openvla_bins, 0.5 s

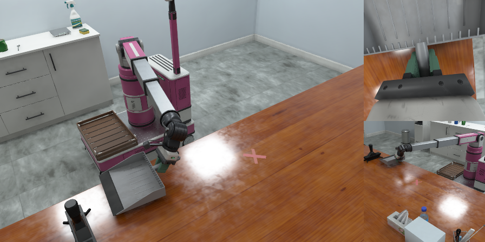R -91 199 1279, -39 86 34, -44 -50 75, 22. Camera 1703, -6 -82 -57

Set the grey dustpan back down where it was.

140 161 117 127 128 128 0
